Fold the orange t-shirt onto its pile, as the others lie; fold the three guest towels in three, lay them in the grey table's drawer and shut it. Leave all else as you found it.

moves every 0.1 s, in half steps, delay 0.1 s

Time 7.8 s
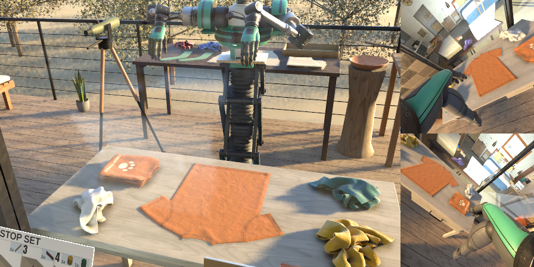C526 R449622723500600501476501403096t515488623i521606624m504606625r487607622l472604602e432588828 L547613655500600499524501597096t515512623i521394624m504394625r487393622l472396602e619604716

E340500
E329500
E322501
E319501
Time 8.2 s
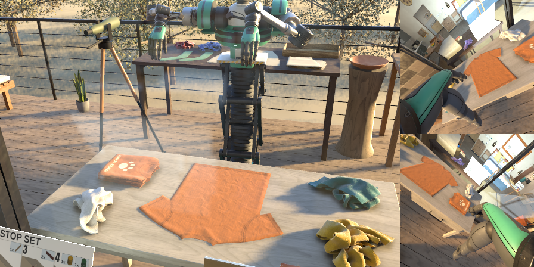C526 R449622723500600501476501403096t515488623i521606624m504606625r487607622l472604602e432588828 L547612655500600499524501597096t515512623i521394624m504394625r487393622l472396602e619604716

E321500
E329500
E340500
E356500
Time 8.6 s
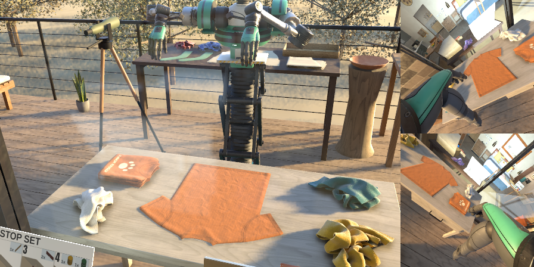C526 R449622723500600501476501403096t515488623i521606624m504606625r487607622l472604602e432588828 L547612655500600499524501597096t515512623i521394624m504394625r487393622l472396602e619604716

E376500
E399500
E424500
E452500
